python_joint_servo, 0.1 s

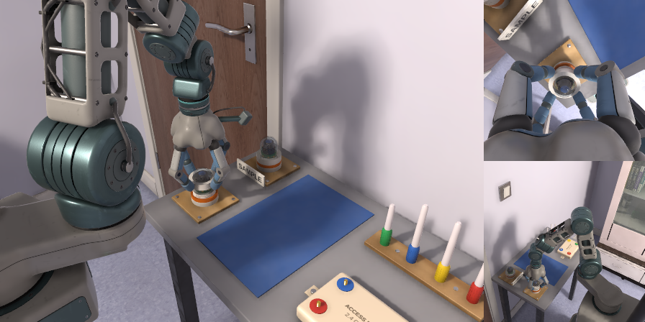R joints 22 -48 11 134 0 35 -160, 466 58 67, 0 0 -100, -100 -10 0, 55, tips 0 -36 157, 37 0 157, 0 38 157, -37 0 157. Torso joints 524. Camera 75 -551 591, 52 64 -56, 75 -66 -4
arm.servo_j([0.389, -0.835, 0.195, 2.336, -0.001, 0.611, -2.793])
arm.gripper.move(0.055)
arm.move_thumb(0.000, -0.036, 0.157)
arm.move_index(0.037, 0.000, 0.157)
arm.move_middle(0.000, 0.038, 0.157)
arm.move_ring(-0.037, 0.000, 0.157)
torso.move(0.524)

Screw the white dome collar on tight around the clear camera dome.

arm.servo_j([0.389, -0.835, 0.196, 2.336, -0.001, 0.609, -2.793])
arm.gripper.move(0.040)
arm.move_thumb(0.000, -0.031, 0.156)
arm.move_index(0.027, 0.000, 0.154)
arm.move_middle(-0.001, 0.028, 0.154)
arm.move_ring(-0.029, 0.001, 0.154)
